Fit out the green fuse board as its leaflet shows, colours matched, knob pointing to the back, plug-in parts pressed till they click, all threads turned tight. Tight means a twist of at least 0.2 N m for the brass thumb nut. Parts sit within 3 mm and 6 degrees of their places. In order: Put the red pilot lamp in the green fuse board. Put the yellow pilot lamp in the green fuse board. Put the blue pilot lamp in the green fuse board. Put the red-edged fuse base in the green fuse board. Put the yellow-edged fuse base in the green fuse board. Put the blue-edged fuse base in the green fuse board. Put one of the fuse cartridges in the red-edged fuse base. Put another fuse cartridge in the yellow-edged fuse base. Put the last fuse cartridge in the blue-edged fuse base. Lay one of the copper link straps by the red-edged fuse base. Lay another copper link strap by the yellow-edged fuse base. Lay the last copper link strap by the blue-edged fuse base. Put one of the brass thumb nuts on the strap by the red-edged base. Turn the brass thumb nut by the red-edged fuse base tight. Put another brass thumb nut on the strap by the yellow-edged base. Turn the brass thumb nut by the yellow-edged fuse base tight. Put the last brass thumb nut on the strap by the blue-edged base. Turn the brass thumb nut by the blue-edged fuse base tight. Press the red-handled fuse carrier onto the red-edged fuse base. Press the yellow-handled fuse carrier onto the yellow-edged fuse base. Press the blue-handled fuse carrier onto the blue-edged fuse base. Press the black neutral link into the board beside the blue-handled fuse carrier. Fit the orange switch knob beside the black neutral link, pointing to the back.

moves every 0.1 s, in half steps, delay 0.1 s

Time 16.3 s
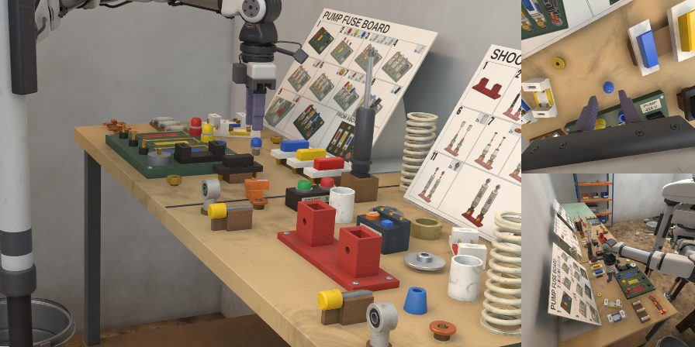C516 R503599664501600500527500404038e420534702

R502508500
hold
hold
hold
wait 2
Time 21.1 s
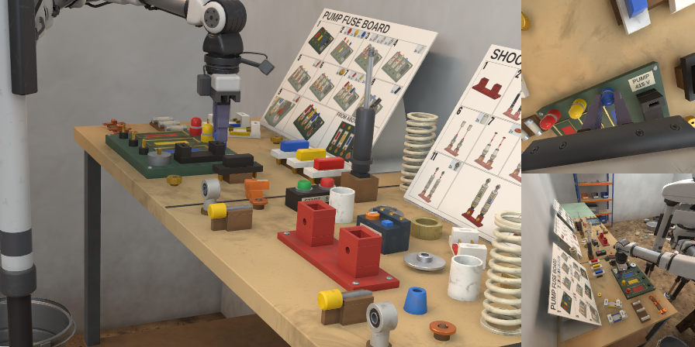C516 R486603654501600500528500404021e410533704

R500496500500500500511
hold
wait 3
R500500500
R500490500
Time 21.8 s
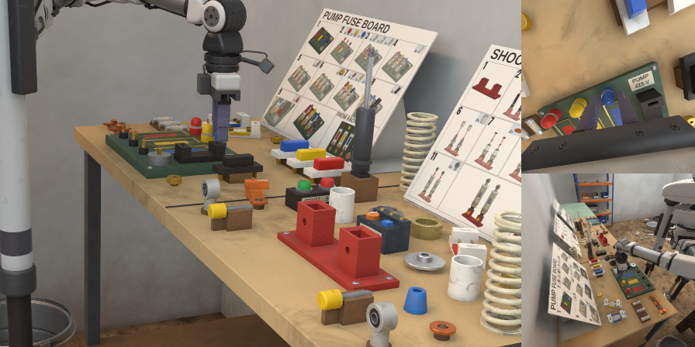C516 R486602654501600500527500404032e410533704

R500466500
R500450500
R500446500
R500462500
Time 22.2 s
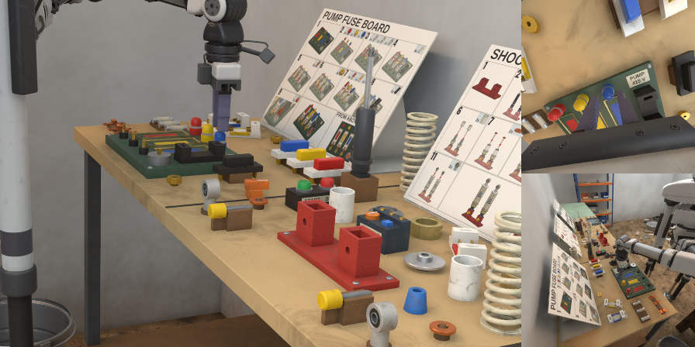C516 R486594654501600500528500404032e409529703

R500488500
R500504500
hold
hold
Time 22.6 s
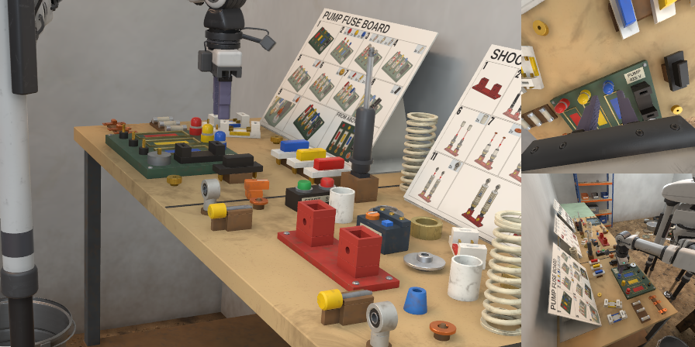C516 R486592654501600500527500404032e409528703

hold
B500498497
B499494489
B498487477
B496480464
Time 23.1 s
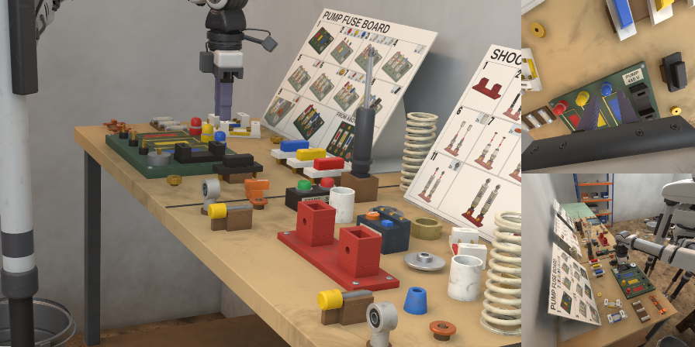C516 R489592650501600500525500403032e415528700

B495473454
B494468445
B493465438
B492462433
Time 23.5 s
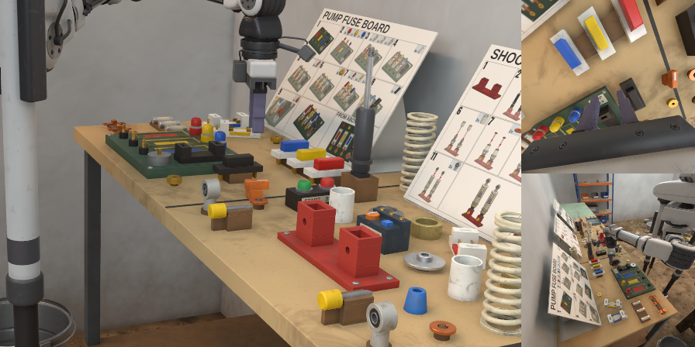C516 R506592627501600500513500401032e437528687

B491461430
B491461430
B492462432
B493464436
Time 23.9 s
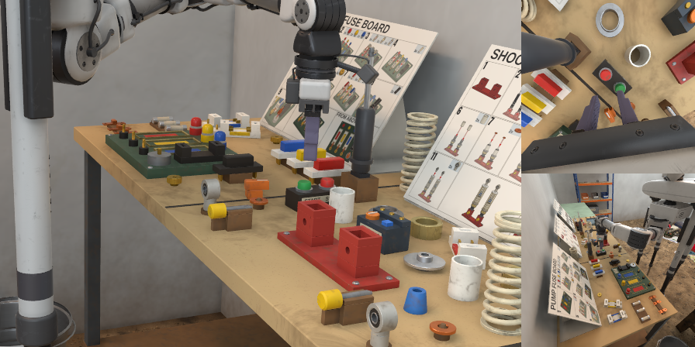C516 R527592584501600500493500400032e472528656

R500500500 B493467442
B494472451
B496478461
B497485473
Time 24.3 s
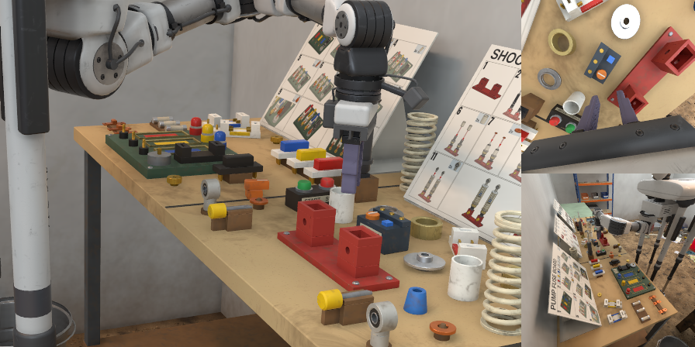C516 R539592540501600500474500403032e500528620

B499492485
hold
hold
hold
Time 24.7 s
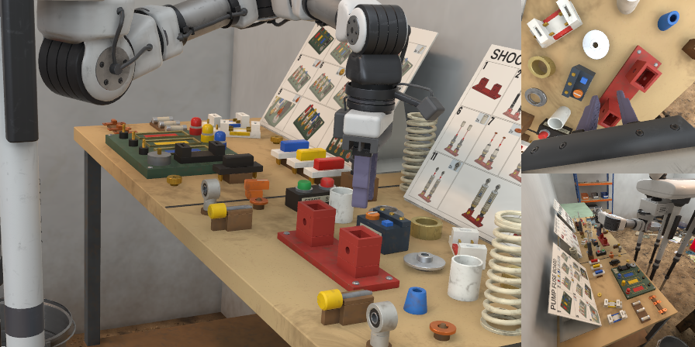C516 R540592532501600500470500405032e503528615

hold
hold
hold
R513490501500484500500
